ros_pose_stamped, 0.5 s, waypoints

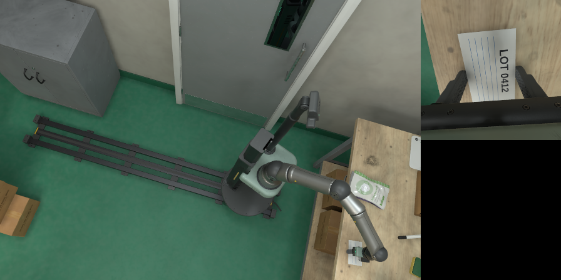R 646 -103 12, 0 0 -100, 89 46 0, 76. Base. Camera -108 -639 1828, -14 30 -94, 80 59 7
pose: {position: {x: 0.6462, y: -0.1030, z: 0.0121}, orientation: {x: 0.519, y: 0.855, z: 0.000, w: 0.000}}
gripper: {position: 0.0756}
base: {forward: 0.0000, left: 0.0000, turn_left: 0.000}

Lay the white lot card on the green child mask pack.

pose: {position: {x: 0.6433, y: -0.0990, z: 0.0521}, orientation: {x: 0.516, y: 0.856, z: -0.001, w: 0.001}}
gripper: {position: 0.0749}
base: {forward: -0.0001, left: 0.0003, turn_left: 0.000}
